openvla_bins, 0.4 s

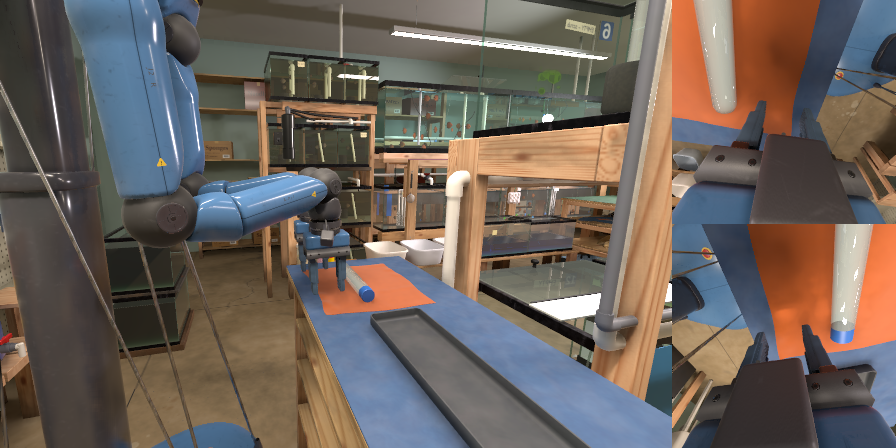R -18 139 733, 3 98 20, 97 -8 24, 50. L -59 111 886, 3 98 20, -97 8 -24, 50. Base. Camera 314, 0 -98 -19

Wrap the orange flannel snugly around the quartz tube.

129 142 131 126 127 135 136 128 142 131 126 127 133 134 128 128 128
